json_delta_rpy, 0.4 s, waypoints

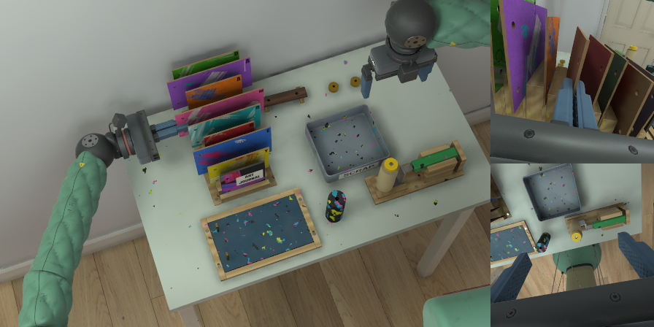R 634 -92 362, 0 0 -100, 0 -100 0, 110. L 801 321 123, 3 -100 0, -100 -3 -6, 2. Base. Camera -30 371 1708, 40 -9 -91, -30 -95 -4

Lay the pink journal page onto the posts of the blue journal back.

{"right": {"position": {"x": 0.3, "y": 0.4, "z": -0.2}, "rotation": {"roll": 0.1, "pitch": 0.0, "yaw": 0.0}}, "left": {"position": {"x": 0.3, "y": 1.0, "z": 33.6}, "rotation": {"roll": 0.1, "pitch": -0.1, "yaw": 0.0}, "grip": 0.00}, "base": {"forward": 0.1, "left": 0.1, "turn_left": 0.0}}
